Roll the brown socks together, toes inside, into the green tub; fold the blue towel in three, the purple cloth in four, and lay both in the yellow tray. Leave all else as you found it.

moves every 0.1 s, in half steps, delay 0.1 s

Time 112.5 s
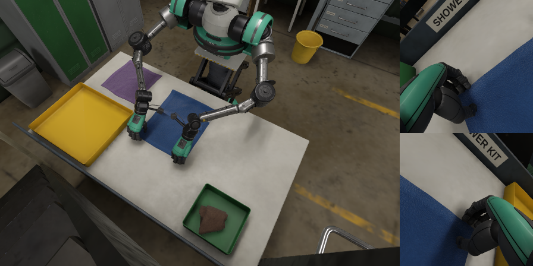C559 R428755399501600502452503412032t515524624i521570625m504570625r487571622l472573609e424698503 L479754368501600502556498583031t515477624i521431625m504430625r487431622l473429609e571696416

R503506505t501512497i500495499m500497499l500495500 L504508507502500496500t501488497i500507498m500504499r500503500l500503500
R504506507t501516497i500493499m500496499 L506506506t500492498i500506499m500503500r500503500l500503500
R501506506502500499500t501513497i500494499m500496499r500498500l500498500 L505506504m500503500r500503500l500503500
R501506506503500498500i500495499l500498500 L506506506503500498500t500497500i500503500r500503500l500503500
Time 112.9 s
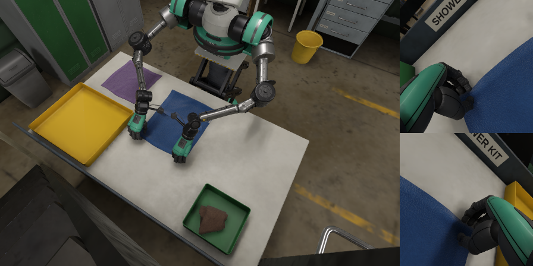C559 R429755399502600503452503412019t516533622i521566624m504568624r487566621l472568609e424698504 L479755369502600503556497582010t516462621i521438623m504435623r487436622l472434609e572696416

R503506505t501506499i500496500m500496500r500497500l500497500 L504506507t500497500i500503500m500502501r500503500
R504506507504500500500t500504499r500497500l500497500 L506506506503500498500i500503500l500502500
Ri500497500r500497500l500497500 L506508506503500498500t500496499i500504499m500503500r500502500l500502500
R503506505503500498500t500504499i500497499m500497500r500497500l500497500 L506508506505500497500i500504499m500503500r500503500l500503500
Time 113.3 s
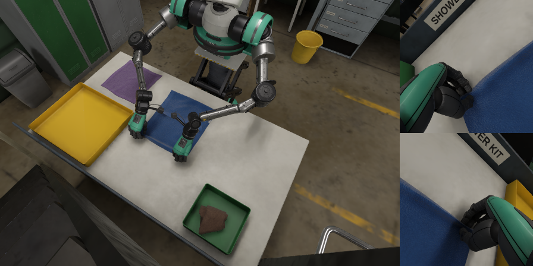C559 R429755400502600504452505412006t516541621i521561624m504563624r487563621l472565609e423698504 L480755370502600504556495582006t516460621i521440624m504438624r487439622l472437609e572696416

R503506505503500498500i500496499r500497500 Lt500495499i500504499
Rl500498500
Rt500504499r500498500 Li500505499m500502500r500501500l500501500
R501508502i499495499m500498499l500498500 Lt500495498r500501500l500501500
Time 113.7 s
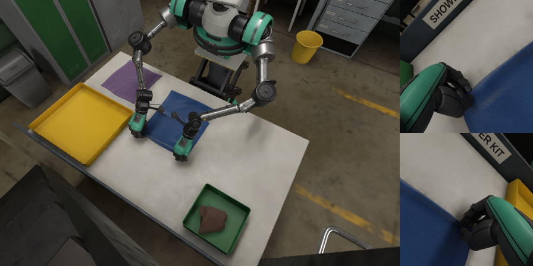C559 R430755401503600506452506412004t516542621i521561624m504561624r487560621l472562609e423698504 L480755371503600506556494582004t517459621i521440624m504440624r487442622l472440609e572696416

Li500506499l500502500
Lt500494498m500502500r500502500
Rt501504499m500498500r500499500 Lr500501500
R500502504503500498500 L503504505502500496500m500502499r500501500
R503494510506500499500t501505499m500497500 L505496509504500495500t500493498i499506498m500503499r500501500l500501500
R507476517508498498500i500494499r500499500l500499500 L510480517506500494500
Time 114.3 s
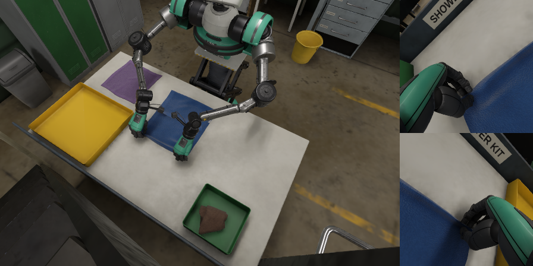C559 R430755401504600506452507412003t516542621i521561624m504561624r487558621l472560609e423698504 L480754371504600506556493582003t517459622i521441624m504441624r487444622l472442609e572696416

R515450526507498496500t501506498m500497499 L518456527508500493500
R524430541m500497499r500498500l500498500 L526436540r500501500
R534422557500500500500t501507498i500494498m500496499 L533422555500500500500t500493498
R537418566497500502500 L539418565495500503500
